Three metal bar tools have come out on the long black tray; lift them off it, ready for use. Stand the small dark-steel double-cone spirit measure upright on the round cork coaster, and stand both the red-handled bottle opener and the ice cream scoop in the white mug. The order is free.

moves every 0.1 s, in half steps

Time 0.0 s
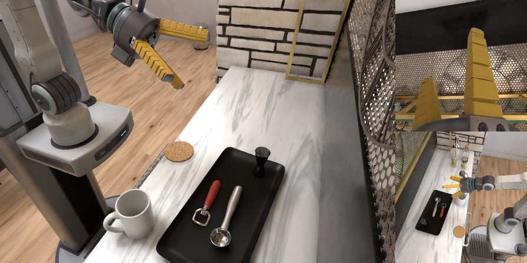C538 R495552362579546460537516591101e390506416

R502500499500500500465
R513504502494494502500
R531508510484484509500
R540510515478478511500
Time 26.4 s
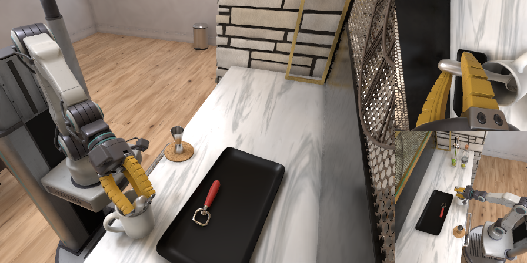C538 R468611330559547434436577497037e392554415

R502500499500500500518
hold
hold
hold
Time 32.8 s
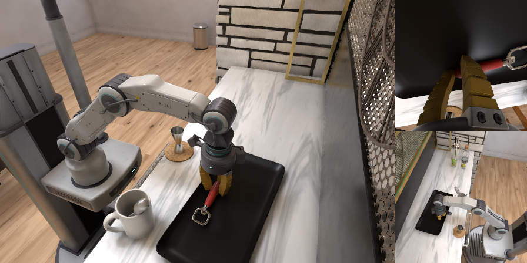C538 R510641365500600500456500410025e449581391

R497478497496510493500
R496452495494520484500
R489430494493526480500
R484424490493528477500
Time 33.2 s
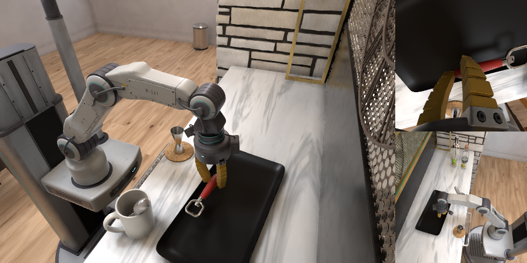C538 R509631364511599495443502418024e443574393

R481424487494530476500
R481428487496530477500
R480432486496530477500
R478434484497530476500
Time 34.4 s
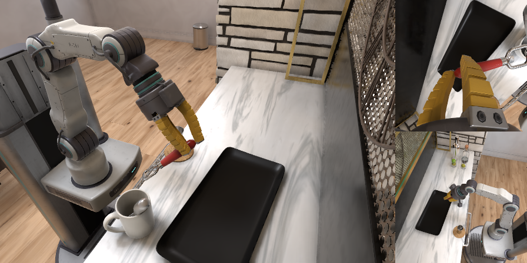C538 R493592354552580469415543469024e407556406

R467464478502528475500
R467466478502528475500
R467468478502526472500
R466472477502526472500
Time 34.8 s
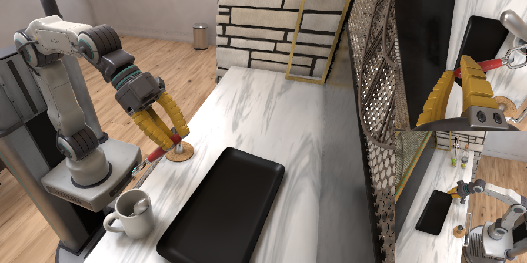C538 R486585350560568458422561486024e397554412

R466476474502526472500
R465480472503526473500
R463484474503526473500
R463486474502524472500
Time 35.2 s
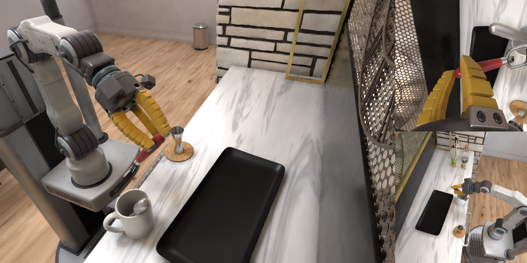C538 R478580345564556448435576502024e389554418

R463490474502524472500
R461494473503524470500
R461500473502524469500
R462506472502524469500
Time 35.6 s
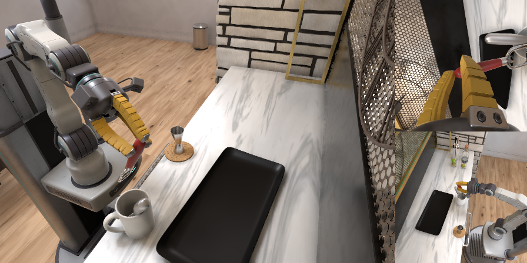C538 R470580340565541437456589513024e383555424

R462512472503522470500
R463520474503522470500
R470528478504518475500
R480532483505512482500
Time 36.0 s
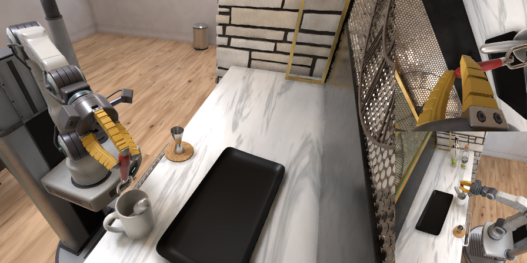C538 R463584336563530429478595521024e381556428

R491520489503506492500
hold
R500502497
R500502497500500500500
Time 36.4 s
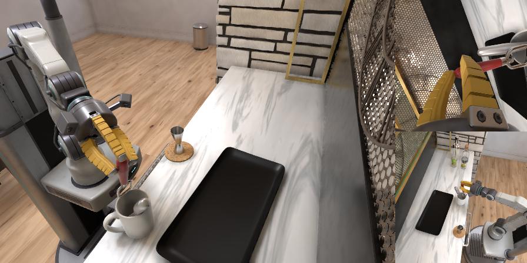C538 R462586335563529428480596522024e381556428

hold
R502500499
hold
hold
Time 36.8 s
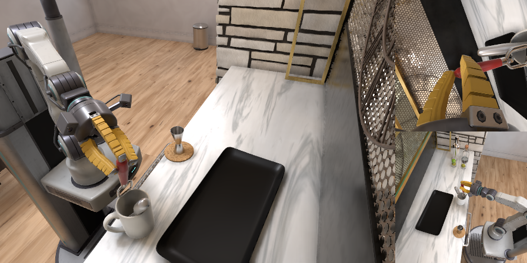C538 R462586335563529428480596522024e381556428

hold
R503502497
hold
hold
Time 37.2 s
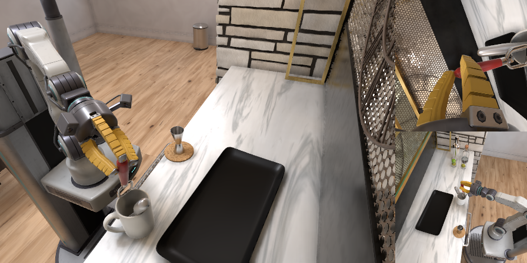C538 R462586335563529428480596522024e381556428

R502500499
hold
R500512500500500497500
R496534501499502493500
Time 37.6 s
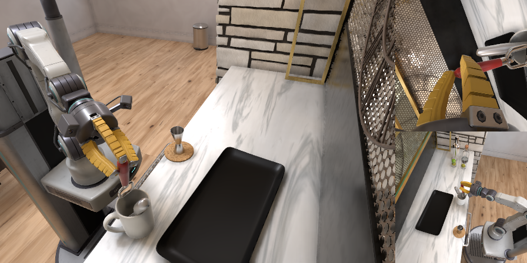C538 R462588335563528428482596522024e381556428

R494554502498502491500
R494564502
R496566501500502497500
R497562503
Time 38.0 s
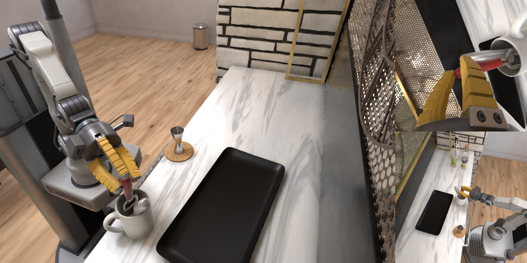C538 R461602336563525427486597521024e383555425

R497552503
R498538501501500502500
R500524500
hold
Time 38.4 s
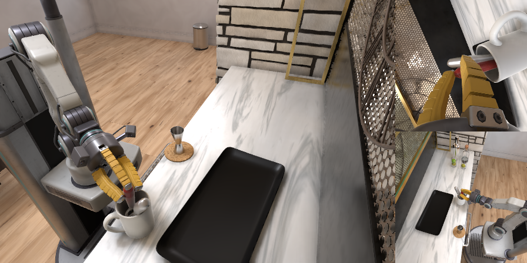C538 R460609337563525427486597521024e386555422

hold
hold
R500500500500500500522
hold
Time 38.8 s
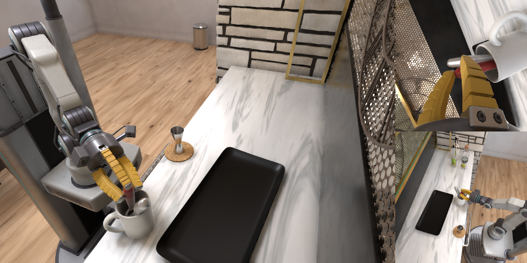C538 R460609337563525427486597521024e386555422

hold
hold
hold
hold
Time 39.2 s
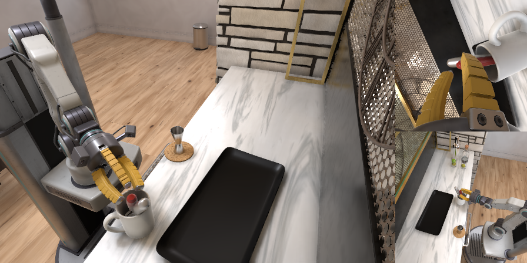C538 R460609337563525427486597521040e386555422

hold
hold
hold
hold
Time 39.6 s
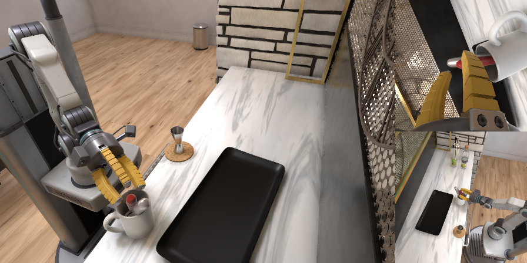C538 R460609337563525427486597521044e386555422

R500478500504500505500
R497456503511500509500
R494440508519500515500
R491434511523500520540
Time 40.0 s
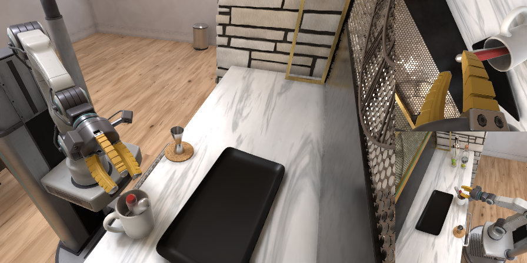C538 R459598338561537430478593530044e381556428

R485428516525500523540
R480426523527500524540
R479432524524500521540
R479442524522500518540
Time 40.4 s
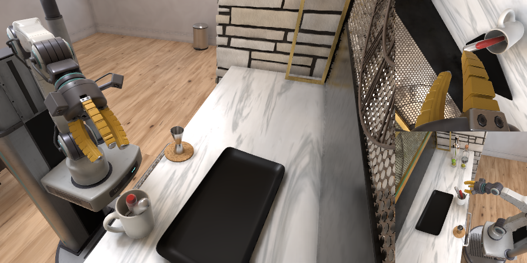C538 R454582343553558439464581546044e379557430

R483454520518500514540
R486466515513500512540
R491482508509500508540
R498496501504500502540
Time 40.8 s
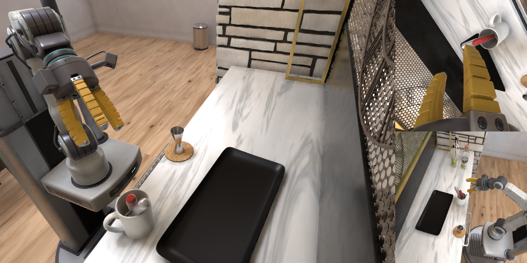C538 R451576347549567444459574553068e381556428

R502502499500500500537
hold
hold
hold
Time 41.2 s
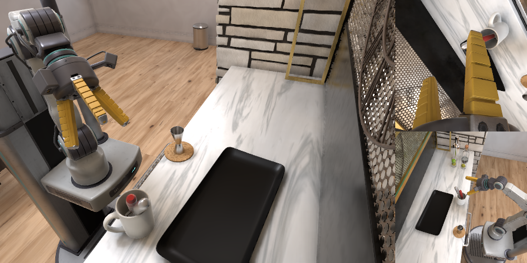C538 R451576347549567444459574553100e381556428

hold
hold
hold
hold
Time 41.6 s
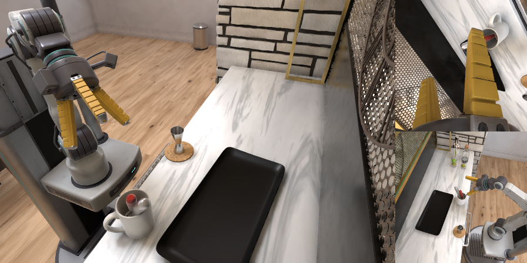C538 R452576347549567444459574553101e381556428

hold
hold
hold
hold
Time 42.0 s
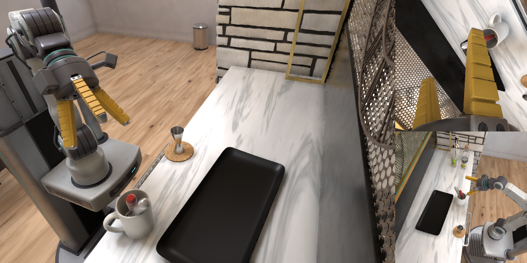C538 R452576347549567444459574553101e381556428

hold
hold
hold
hold
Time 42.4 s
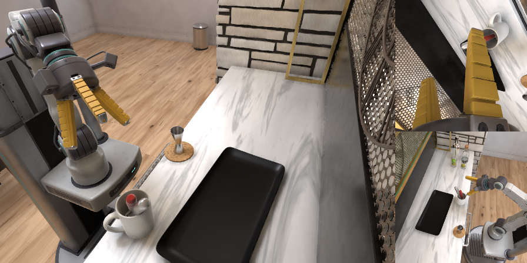C538 R452576347549567444459574553101e381556428

hold
hold
hold
hold
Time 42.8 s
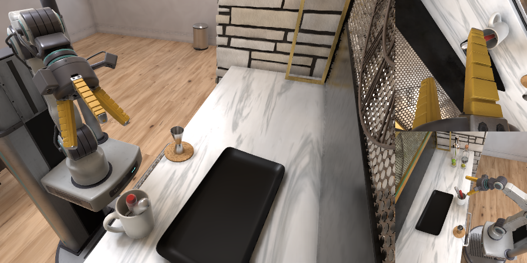C538 R452576347549567444459574553101e381556428

done
